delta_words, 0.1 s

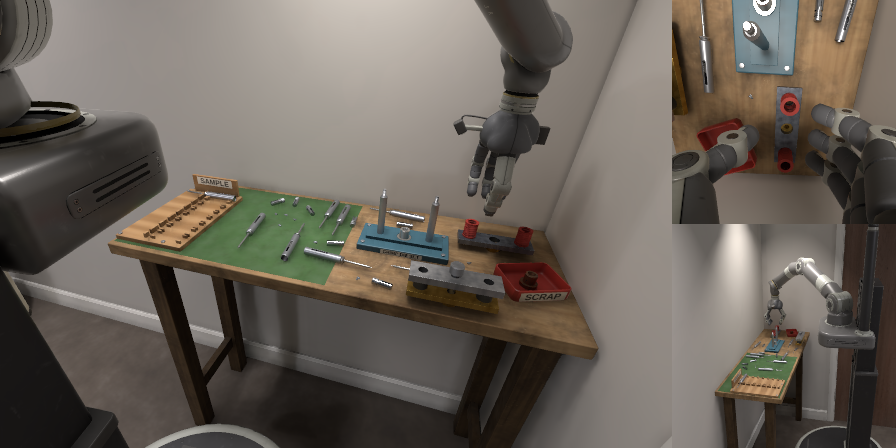R 328 300 636, -2 100 1, 27 -1 96, 55, tips 0 -40 175, 30 38 178, 0 38 178, -30 38 178. Base. Camera 1254, 1 51 86, 100 -2 0

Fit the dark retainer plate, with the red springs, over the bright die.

R right 30 down 38 near 2 tipnear 1 tipright 1t500500500i500500500m500500500r500500500 B500500500
